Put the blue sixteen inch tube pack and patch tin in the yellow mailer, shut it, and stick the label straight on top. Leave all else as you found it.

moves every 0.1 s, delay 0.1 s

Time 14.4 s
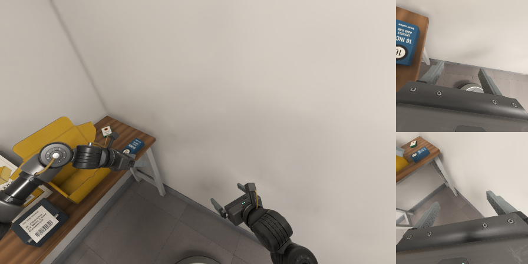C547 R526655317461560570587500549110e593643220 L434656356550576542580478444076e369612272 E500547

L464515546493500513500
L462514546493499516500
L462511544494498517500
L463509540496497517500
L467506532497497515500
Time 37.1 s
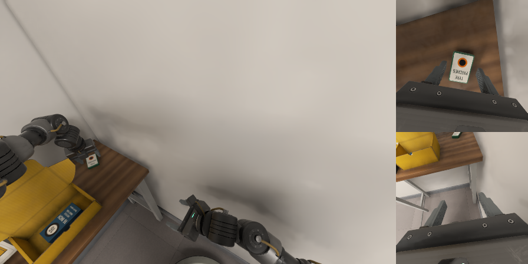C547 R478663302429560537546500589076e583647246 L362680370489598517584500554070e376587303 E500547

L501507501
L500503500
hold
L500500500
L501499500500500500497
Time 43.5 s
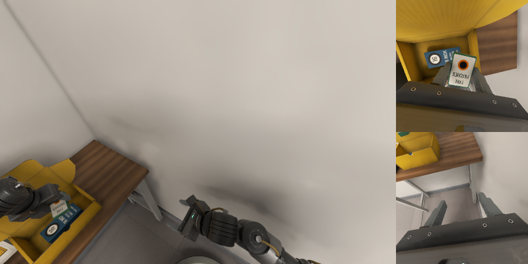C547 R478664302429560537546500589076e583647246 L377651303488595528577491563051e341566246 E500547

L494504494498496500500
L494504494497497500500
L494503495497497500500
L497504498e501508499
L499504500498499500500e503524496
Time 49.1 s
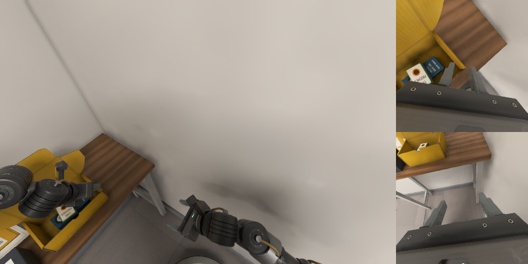C548 R478664300429560537546501589076e583646244 L398655320494585552599500511035e350593253 E500547

B449498551
R501500501 L501499501 B456498544
B471499529
R502502505 B487500512
L502502506 B498500507
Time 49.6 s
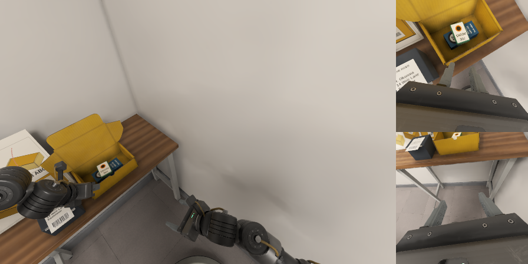C547 R478663302429560538547499589076e583647248 L397654322494585553599500511035e349593253 E500547

B502500515
B501500528
L498499497 B500500540
L498499495 B499500551
B500500559
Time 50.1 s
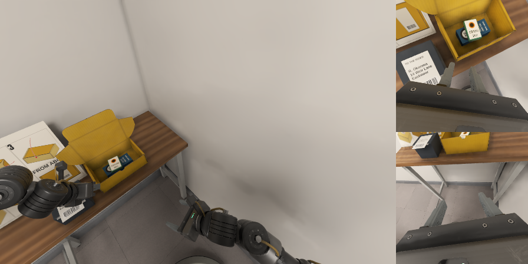C547 R478663301429560537546500589076e583647244 L397654321494585552599500511035e350593253 E500547

B500500566
R500500501 B500500572
R499500500 L500500500 B500500577
B500500579
B500500579
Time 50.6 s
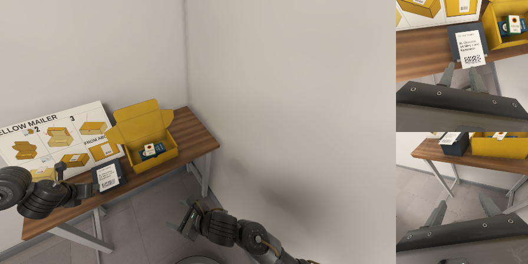C547 R478663301429560537546500589076e583647243 L397654321494585552599500511035e350593254 E500547

B500500578
B500500576
B500500571
B500500563
B500500555
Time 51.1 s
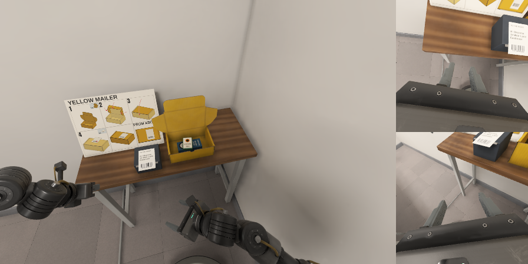C547 R478664301429560537546500589076e583647243 L397654321494585553599500511035e350593253 E500547

R501500500 B500500546
B500500536
L501500501 B500500524
L501500501 B500500512
R501500501 L501500501
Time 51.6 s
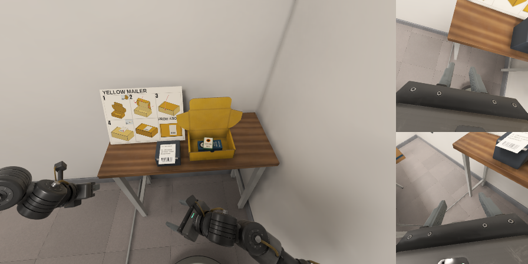C547 R478663302429560537546500589076e583647245 L398654321494585553599500511035e350593250 E500547

L501500501
hold
hold
hold
R503500506502501498500 L505501505501500499500
R507501514504502495500 L511503512502500498500
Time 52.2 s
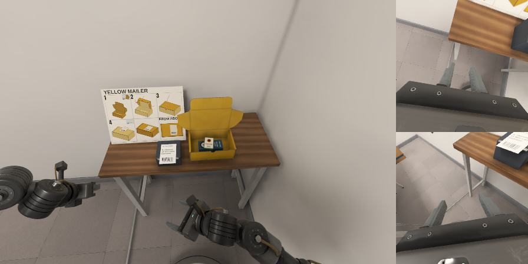C547 R478664302429560537546500589076e583647246 L398654321494585553599500511035e350593250 E500547

R514501525507504492500 L520504522503501497500
R520501535509505489500 L528504530504501497500
R525499542511506486500 L534503534505501497500
R530495547512506484500 L538501535505501497500
R534491547512505484500 L539498534505501497500
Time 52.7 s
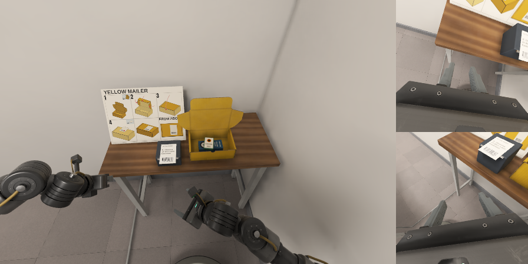C547 R485664315441564549551482584076e582646249 L408656333498582557599495510035e357604257 E500547

R537488549512505484500 L541497533505501498500
R539485549512504485500 L542496532505500499500
R539482548511503485500 L543496530505500500500
R539479546510503486500 L543495529505500500500
R538477545508502486500 L544496526505500501500
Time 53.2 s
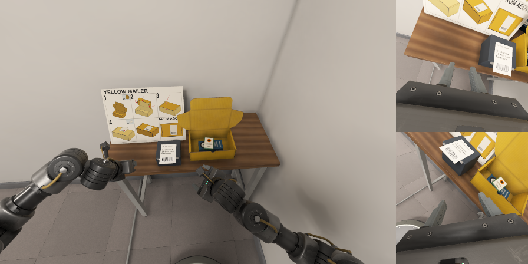C547 R503658339463565566547452574076e587642263 L428655349501577564599491509035e374617273 E500547

R537475544508501487500 L545496525506500501500
R536473544507500487500 L546497523506500501500
R534471544507499488500 L545498522505500502500
R532469544506498488500 L546499521505500502500
R530469544506496488500 L546500520505500502500
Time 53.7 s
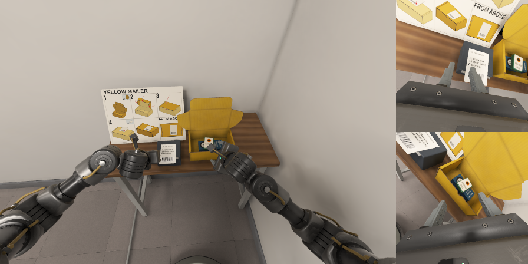C547 R521645361478563575535433566076e589638274 L450654362499571570599493508035e390621286 E500547

R527468544506495489500 L546501519505500502500
R522467546506494490500 L546502518505500502500
R516466546505492490500 L545503516504500503500e538480537
R508466547505490491500 L543504514504501503500
R499468545504489492500 L539504512503501502500
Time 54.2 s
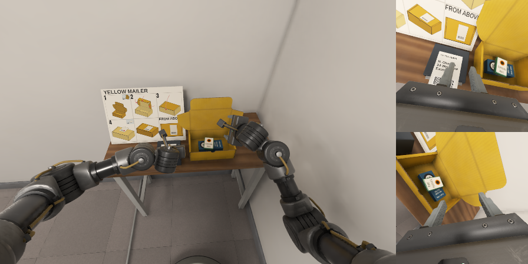C547 R533629384482559579515422561076e577635284 L473655371496565576600497508035e404611305 E500547

R491473540504489494500 L531504509503500502500
R487479532503490495500 L525503506
R489487521502493497500 L516502503501500501500
R493492511501496499500 L509501501
R497497504 L503500501
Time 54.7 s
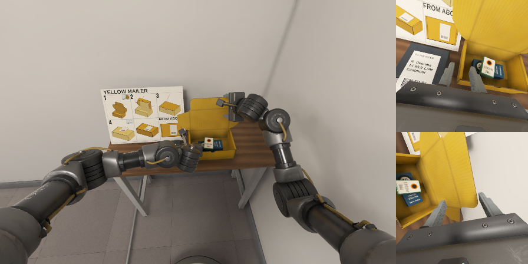C547 R529617402474556578497418558076e571623301 L488657376494562578600500508035e419607313 E500547

hold
hold
R500500499
hold
R499501501 L500502501
R498503505 L500507504
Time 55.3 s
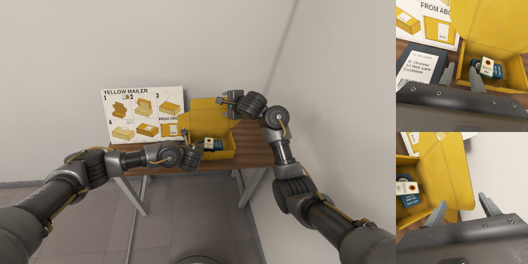C547 R528616403473556578496418557076e571622302 L489657376494562578600500508035e420607313 E500547

R496507510 L500514509
R495511515 L499522515
R494514518500500500490 L498527518
R493515519 L498528518
R494513515501500500474 L498523514501500500500
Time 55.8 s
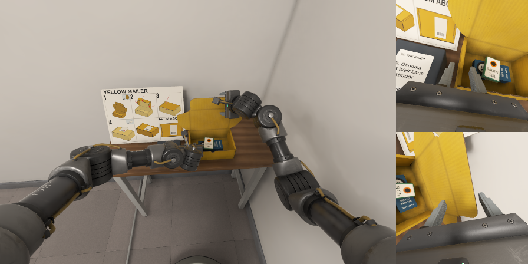C547 R526621409473556578496418557072e572620304 L488666382494562578600500508035e423605315 E500547

R496511509 L499515509e509497503
R498512502499500499482 L499508504500500500491
R498515499 L500504502
R498523497497500499480 L500503503499500500465
R497525498 L499503504
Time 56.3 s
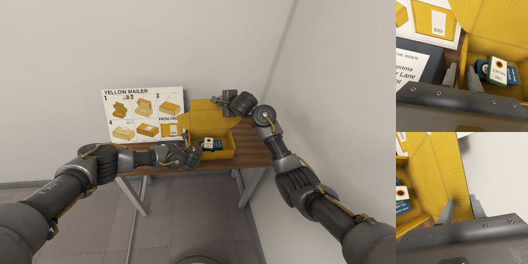C547 R525621414473553580497416554031e573618308 L488671387494561579600500508020e427604318 E500547

R497528499496499499477
R497513500499499500500
R498510497501499500500
R499512496502500500500 L500503502499501500500
R499513498503500500500
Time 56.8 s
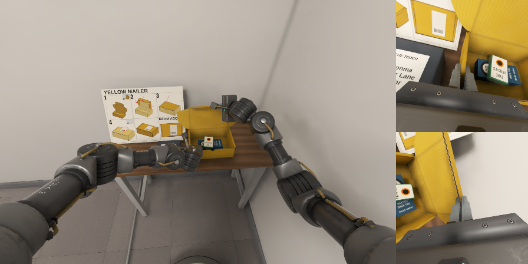C547 R525626411473552581496415553002e575621304 L488671386494561579600500508009e427604318 E500547

R499513499504500500500
R499513500506500501500
R498512501507499501500
R498512503510499501500
R498511504513499501500
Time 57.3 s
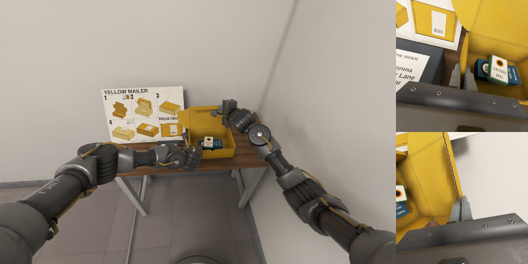C547 R525627411473538588497408539002e580624299 L488671386494560579600500508009e427604317 E500547

R498510505516499501500
R498508505517499501500
R498506505518499501500
R498504505519500502500
R498503506520500502500
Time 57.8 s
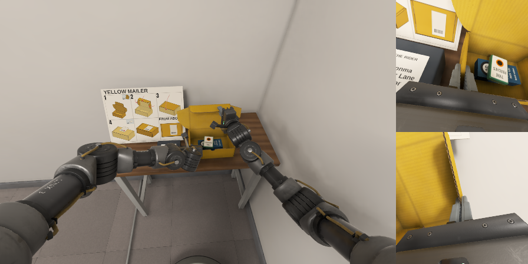C547 R525630412472509596499400509002e579629293 L488671386493560580600500508009e427604317 E500547

R499501507521500502500
R500499506521500502500
R500498506521501502500
R500497505519501502500
R500496504514501502500 L499502497
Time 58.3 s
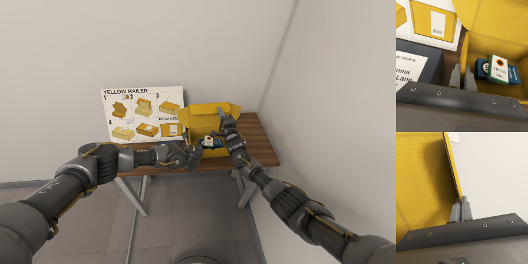C547 R524633415471477593501403476002e570630294 L488671386494560579600499508009e428604316 E500547

R501495502509501502500
R501494501
hold
hold
R502494501499501502510
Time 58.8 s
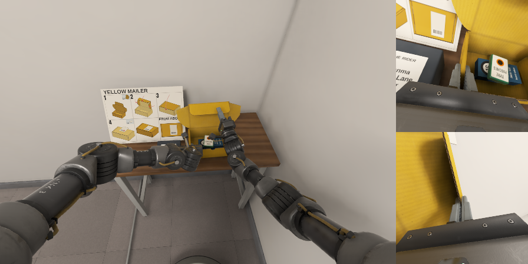C547 R524633415471469591501405468002e564628296 L488671386494560580600499508009e428603317 E500547

R502494501496501501519 L499503497498501501510
R502495499491501501500 L499502497498501501504
R500501496485500500514 L500500498498501500508
R500502495481500499500 L500500500
R500501495480500499510 L500500500499500500516
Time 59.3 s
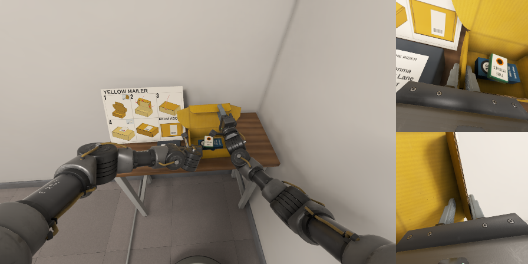C547 R525631415472483595501402483032e570629294 L488672386494561579600500507017e427604317 E500547

R500501494479500499500
R500501493479500498503 L500500500500500500504
R501499490481500498500 L500498500
R503497485483500499500 L500495499
R508494474487500500500 L500488498
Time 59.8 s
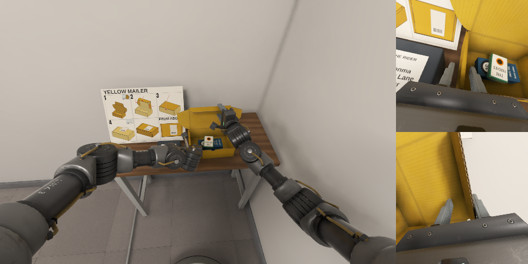C547 R525631411472516595499401517045e579629292 L488671386494561579600500507035e427604316 E500547

R511492464492500501500e519509479 L501482497
R514492463494502503500 L501476495
R515493468494504506500 L501474493
R515496479492507510500 L500475492
R515499487490509513504 L500478491
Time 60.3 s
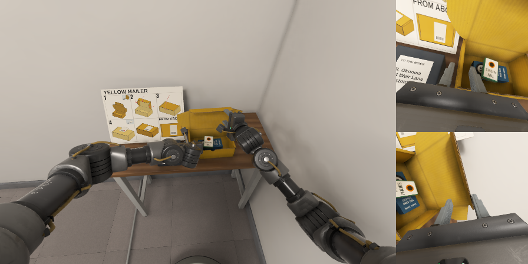C547 R531628395474529592505405531045e588633284 L488661384494561579600500507035e423603317 E500547

R514501492489509515500 L500479490
R514503492489509515510 L500479489499501500500
R513503493489508515500 L499478491498503500500
R513504493488508515507 L497479493496505501500
R513504495488508516500 L495479498494507502500
